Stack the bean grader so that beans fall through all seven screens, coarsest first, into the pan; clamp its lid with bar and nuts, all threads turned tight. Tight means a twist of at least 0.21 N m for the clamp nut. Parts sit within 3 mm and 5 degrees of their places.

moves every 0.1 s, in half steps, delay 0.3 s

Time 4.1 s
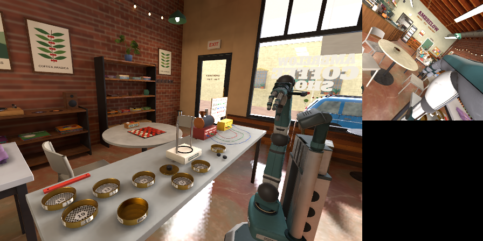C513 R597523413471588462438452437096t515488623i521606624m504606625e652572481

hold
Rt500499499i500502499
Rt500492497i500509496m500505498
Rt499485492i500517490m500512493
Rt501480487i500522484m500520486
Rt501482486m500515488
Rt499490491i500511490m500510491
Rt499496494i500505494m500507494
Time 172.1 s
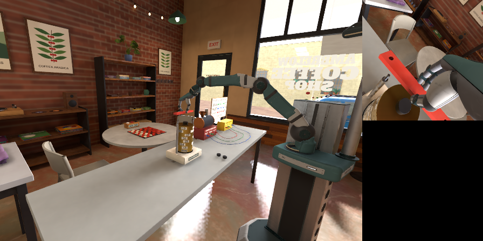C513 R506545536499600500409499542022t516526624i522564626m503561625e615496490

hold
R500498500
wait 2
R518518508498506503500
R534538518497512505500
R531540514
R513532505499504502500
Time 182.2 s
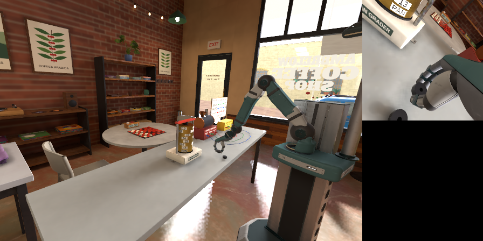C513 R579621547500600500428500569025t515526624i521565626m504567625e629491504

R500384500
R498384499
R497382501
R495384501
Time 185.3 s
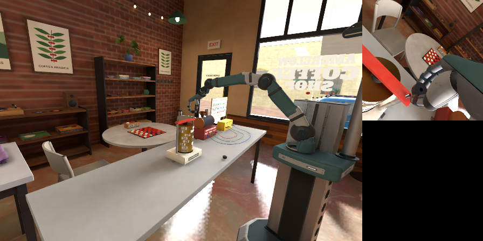C513 R524550555500600500416500554024t515526624i521565626m504567625e624490495

R500510500
R500508500
hold
hold
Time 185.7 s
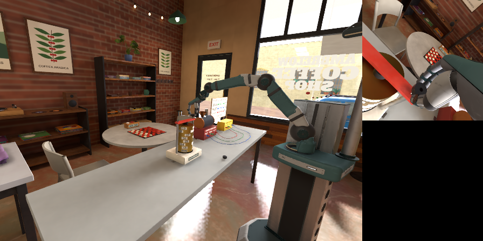C513 R524555555500600500416500554024t515526624i521565626m504567625e624490495

hold
R501504498
R500508500
R500508500
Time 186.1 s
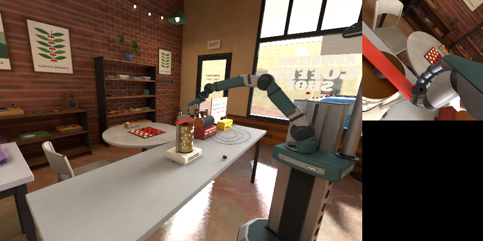C513 R524556555500600500416500554024t515526624i521565626m504567625e624491495

R500506500
hold
hold
hold
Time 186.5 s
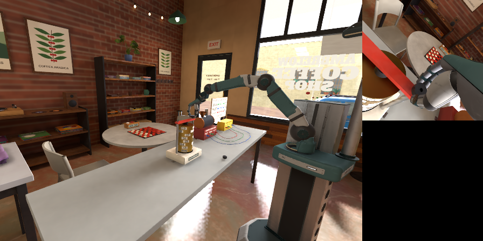C513 R524557555500600500416500554024t515526624i521565626m504567625e623491495

Rt501506499i500495499m500498500
Rt501500500i500499500m500499500
Rt500498500i500502500m500502500
Rt500496500i500504500m500505500
Rt500495500i500509499m500507500
Ri500507499m500505500
Rt500499500i500504500m500501500
Ri500499500
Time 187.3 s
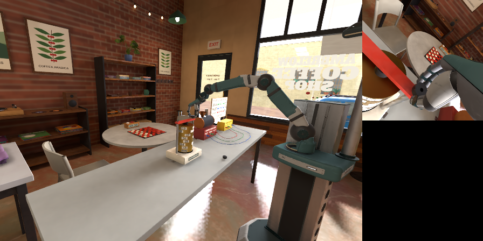C513 R524558555500600500416500554030t515523625i521568626m504570625e623491495

R485498498500498500500i500499500
R457498493500496500500
R442500503500496500500
R445502526
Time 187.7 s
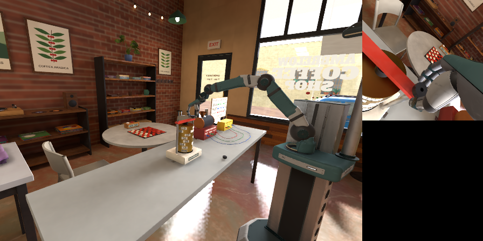C513 R524558555500600500416500554037t515521625i521574626m504573625e623491495

R473502549500504500500t499505499
R509502563502508501500t497505499
R540500549502510501500t494502499
R557502517t493497500
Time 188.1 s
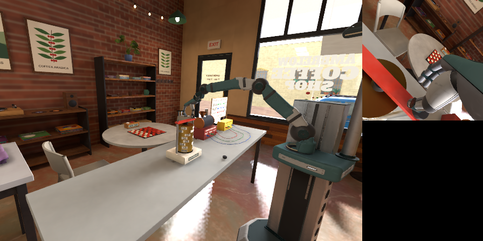C513 R514557558501600500415501553038t519519625i521573625m504572625e615501500

R547500479
R522500450500496500500t500497501
R491500444500492500500
R461500452500490500500t506498501
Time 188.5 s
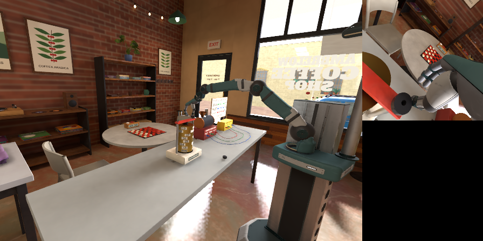C513 R520558565500600500418500557033t514524624i521573625m504572625e618498501

R447500480t509503500
R447502520t509508500
R472504551498504499500t504509499
R508502561500508500500t500506499
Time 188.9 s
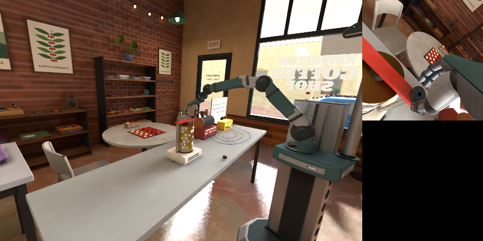C513 R521557556500600501415500553043t510514625i521573625m504572625e621493496

R539500548500510500500t496503500
R557500517500508500500t494498500
R550502483500502500500t495494501
R525500450502496501500t497494501
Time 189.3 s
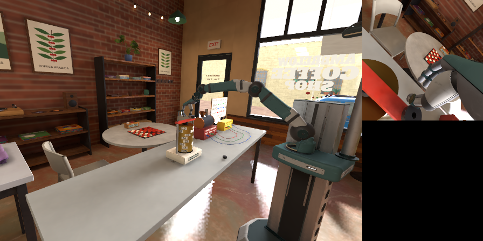C513 R515557564500600500417500555030t521527623i521573625m504572625e616501502

R491500441500492500500t499494501
R461500452500490500500t503495501
R447502480t508500500
R446502517t508507500
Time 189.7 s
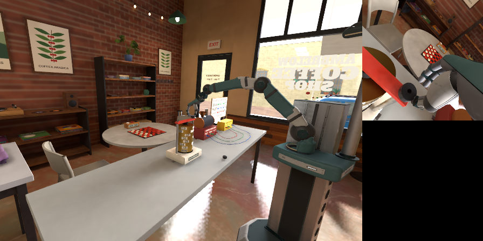C513 R523558560500600500417500556035t509522624i521573625m504572625e622493497

R472502548500504500500t504511499
R506502564500508500500t500511499
R539500551500510500500t496508499
R558502520t493500500
